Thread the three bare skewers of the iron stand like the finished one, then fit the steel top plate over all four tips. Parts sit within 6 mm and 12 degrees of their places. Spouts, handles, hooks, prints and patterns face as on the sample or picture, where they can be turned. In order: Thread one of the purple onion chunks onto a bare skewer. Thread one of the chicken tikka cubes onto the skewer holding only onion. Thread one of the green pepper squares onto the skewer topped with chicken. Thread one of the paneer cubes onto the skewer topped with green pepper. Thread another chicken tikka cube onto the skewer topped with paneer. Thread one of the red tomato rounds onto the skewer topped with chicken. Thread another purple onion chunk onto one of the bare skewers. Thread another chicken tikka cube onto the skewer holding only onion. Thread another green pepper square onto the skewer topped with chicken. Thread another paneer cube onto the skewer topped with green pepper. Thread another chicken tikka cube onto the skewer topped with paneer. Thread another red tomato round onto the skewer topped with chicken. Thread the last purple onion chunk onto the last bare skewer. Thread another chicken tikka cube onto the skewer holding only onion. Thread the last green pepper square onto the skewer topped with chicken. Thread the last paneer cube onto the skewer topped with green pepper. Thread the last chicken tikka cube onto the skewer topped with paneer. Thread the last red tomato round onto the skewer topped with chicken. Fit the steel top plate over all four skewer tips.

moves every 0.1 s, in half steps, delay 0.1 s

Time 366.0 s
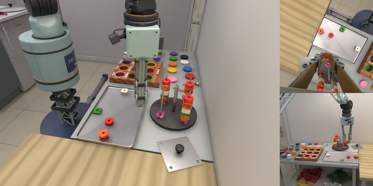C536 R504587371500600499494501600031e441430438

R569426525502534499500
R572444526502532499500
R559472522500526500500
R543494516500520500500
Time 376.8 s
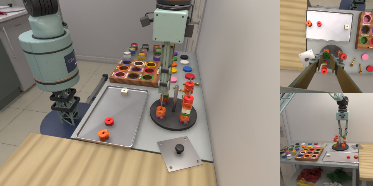C536 R523584378500600500526500597031e450432444

R500588500
R500582500
R500568500
R500544500
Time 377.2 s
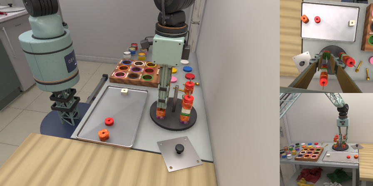C536 R523600378500600501526500597031e455440440

R500526500
hold
R500508500
hold
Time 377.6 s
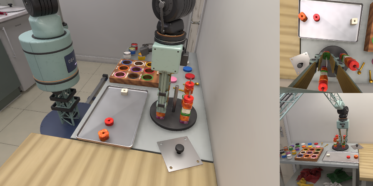C536 R523604378500600500526500597031e457442438

hold
R500506500500500500510
hold
hold
hold
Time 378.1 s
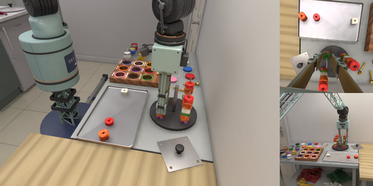C536 R523604378500600500526500597042e457443438

R500488500
R500472500
R500444500
R500416500
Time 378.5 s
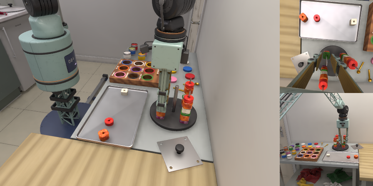C536 R523600378500600500526500597042e456441439

R500402503
R495404506501498502500
R484426519501496502500
R465452537501494502500
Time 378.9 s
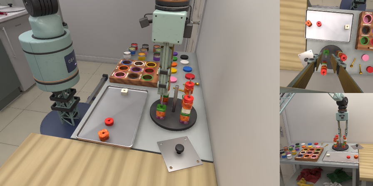C536 R522580379501600500525500597042e450432445

R448482555501494502500
R436508569501494502500
R433528571501494502500
R433538571501494502500
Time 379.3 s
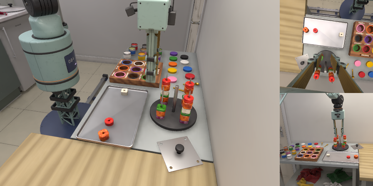C536 R511578391501600499520501598042e442421453

R433544568502494503500
R435550567504494502500
R438556565504494502500
R441560563502494503500
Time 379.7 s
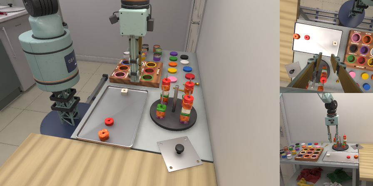C536 R495590408501600499515501599042e437415459

R447564557502494503500
R455568548501494502500
R468562534501494502500
R482546520
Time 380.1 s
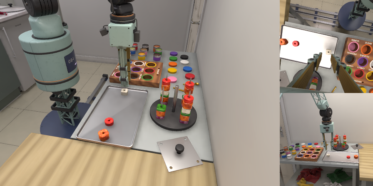C536 R486603417501600499511501599042e439416458

R493528507503498500500
R498516501503498500500
R500508500
hold
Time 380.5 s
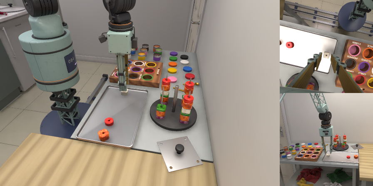C536 R484608419500600500509500600042e442419456

hold
hold
R500516500
R500530500
R502532499
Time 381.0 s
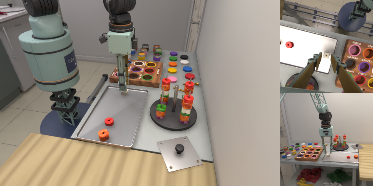C536 R484611419500600500509500600042e444422454

R500520500
R500508500
R500504500
hold
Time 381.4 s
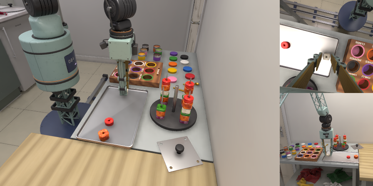C536 R484614419500600500509500600042e445424452

R500500500500500500484
hold
hold
hold
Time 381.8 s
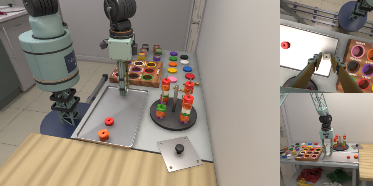C536 R484614419500600500509500600030e445424452

hold
hold
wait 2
R502484499
R505464494500502500500
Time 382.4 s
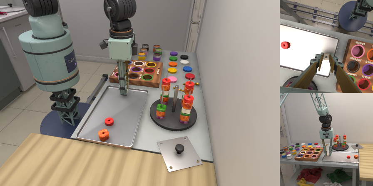C536 R484614419500600500509500600028e445424452

R520446479500504500500
R536438460500506500500
R548436447501506502500
R552434442501506502500
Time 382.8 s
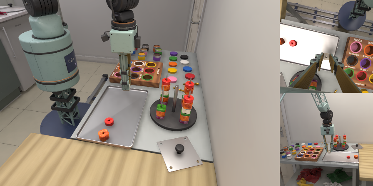C536 R488604414501600500512500599028e441419455

R557438438500506500500
R557438438499506498500
R557440438499508498500
R559442437497508500500
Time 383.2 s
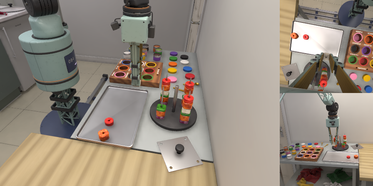C536 R500590402500600501516499599028e440419455

R559444434497506500500
R559446434499506498500
R556456437499506498500
R553466443499506498500
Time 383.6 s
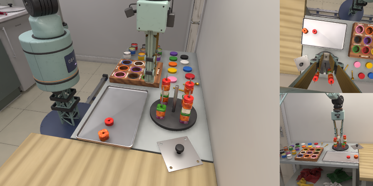C536 R513577388499600501521499598028e443422452

R542482456499506498500
R527498469
R514506485496502498500
R507508495
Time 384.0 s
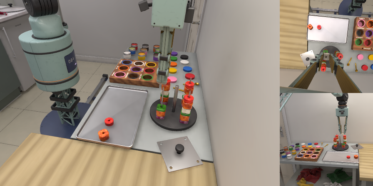C536 R522573378499600501525499597028e448429447

hold
hold
hold
hold
